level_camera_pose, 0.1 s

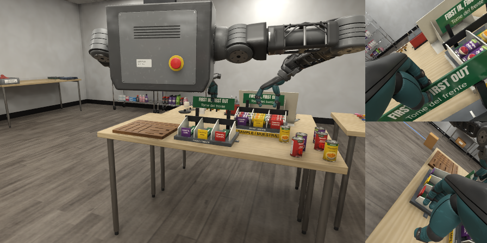R 407 195 1146, 0 100 0, -94 0 35, 49, tips 15 15 124, 21 79 126, 4 79 125, -13 79 122. L 187 220 1455, 6 99 9, -40 11 -91, 0, tips 15 -41 123, 24 -53 125, 6 -53 125, -10 -44 56. Base. Camera 431, 0 24 97, 100 0 0
R602549536500600500406500535049t500500500i500500500m500500500r500500500 L547555614506599509460511409000t500500500i500500500m500500500r500500500 B500500500

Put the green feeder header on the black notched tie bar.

R602549537500600500406500535049 Lt505462477i494523488m499522486
